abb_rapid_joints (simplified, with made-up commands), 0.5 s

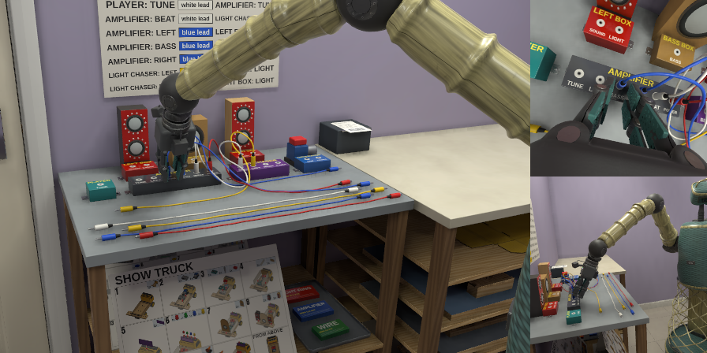R joints 128 -13 -10 71 -4 -36 41, 1007 -199 57, 39 -26 -88, -52 -85 3, 24. Torso joints 525. Base. Camera 131 739 503, 51 -79 -34, -83 -55 3
MoveAbsJ [128.5,-13.3,-9.6,71.4,-4.2,-36.2,41.2], v10, fine, tool0;
g_MoveTo 23.9;
Set_torso [525.3];
Set_base [0.0,0.0,0.0];

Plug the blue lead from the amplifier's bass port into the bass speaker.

MoveAbsJ [132.6,-13.5,-8.2,72.8,-4.1,-40.4,39.3], v150, fine, tool0;
